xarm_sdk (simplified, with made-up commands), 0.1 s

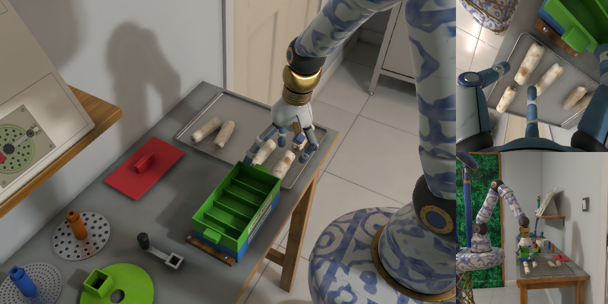R 391 -146 67, 6 7 -100, 100 5 7, 97, tips 0 -48 147, 89 49 134, -18 10 143. Base. Camera 143 491 754, 37 -59 -72, -85 -52 -1
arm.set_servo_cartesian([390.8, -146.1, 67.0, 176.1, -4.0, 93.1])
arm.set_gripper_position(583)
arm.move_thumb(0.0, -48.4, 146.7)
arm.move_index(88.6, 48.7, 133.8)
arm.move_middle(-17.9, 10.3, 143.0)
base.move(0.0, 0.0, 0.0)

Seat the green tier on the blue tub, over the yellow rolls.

arm.set_servo_cartesian([390.6, -142.3, 49.0, 179.7, 0.5, 93.2])
arm.set_gripper_position(495)
arm.move_thumb(0.0, -48.1, 146.4)
arm.move_index(77.6, 44.7, 140.9)
arm.move_middle(-17.6, 9.9, 143.2)
